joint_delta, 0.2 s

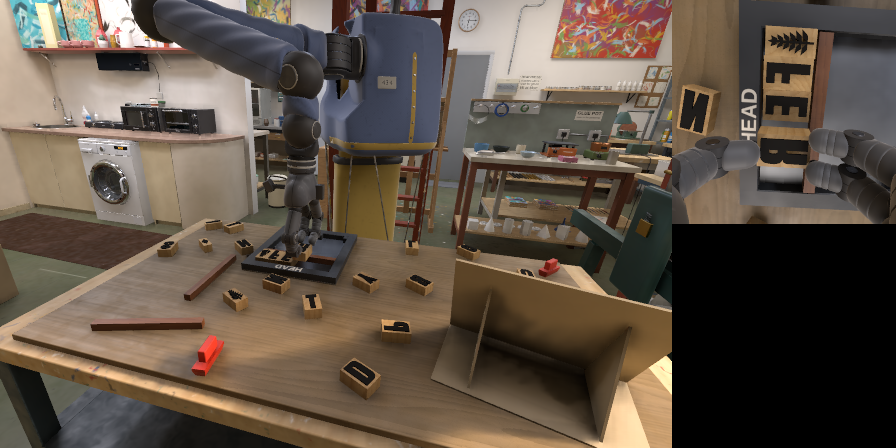R joints 101 61 -118 113 -72 -3 -12, 651 -432 946, 0 0 -100, -88 47 0, 39, tips 0 -32 159, 15 30 161, -15 30 160. Torso joints 804. Base. Camera 1319 -522 1266, -90 23 -36, 23 97 3

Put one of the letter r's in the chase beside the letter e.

R494494498496499496503486t500512495i500490497m500490497 B500500500
